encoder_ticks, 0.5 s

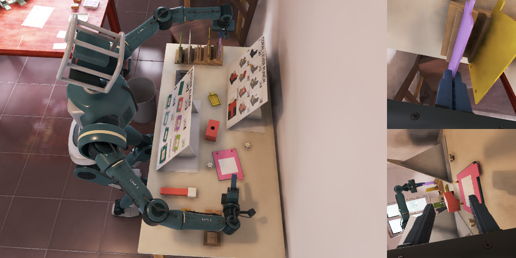R joints 64 52 -82 49 -14 77 -22, 564 -299 70, 22 95 -23, 3 -24 -97, 53. L joints 105 41 -113 42 89 -89 -98, 592 506 165, 0 32 -95, -99 12 4, 2. Torso joints 309. Base. Camera 335 -819 1354, 5 53 -85, 100 -7 2
2781,2639,1120,2608,1890,2919,1802,53,3238,2511,765,2529,3056,1035,934,2,309,0,0,2048

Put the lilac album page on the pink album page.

2774,2653,1152,2706,1878,2872,1703,26,3309,2508,750,2615,3072,978,1000,0,310,0,0,2048
